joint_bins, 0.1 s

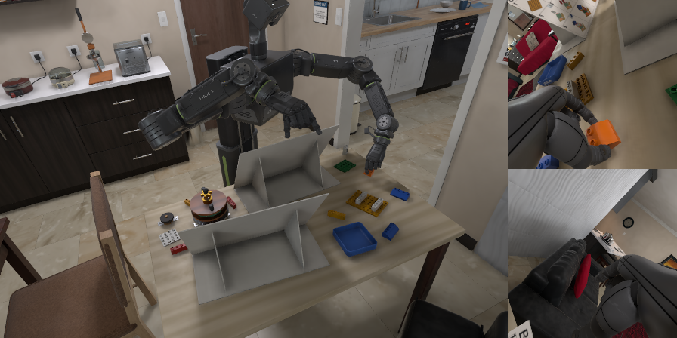R joints 88 96 -53 129 80 -70 36, 431 -368 452, 34 0 -94, 94 0 34, 55, tips 12 -7 104, 12 85 105, 5 36 62, -9 34 55, -18 33 50. L joints 80 40 -114 84 127 -39 -74, 493 127 46, 0 0 -100, 4 100 0, 15, tips 13 -20 104, 15 -58 105, 5 -38 53, -8 -34 48, -18 -34 44. Torso joints 728. Base. Camera 742 -967 817, -51 64 -57, 81 57 -8

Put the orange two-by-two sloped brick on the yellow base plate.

136 127 121 128 128 126 128 174 128 128 128 128 128 128 128 128 128 128 128 128 128 128 128 130 119 126 129 127 134 136 0 128 128 128 128 128 128 128 128 128 128 128 128 128 128 128 128 128 128 128
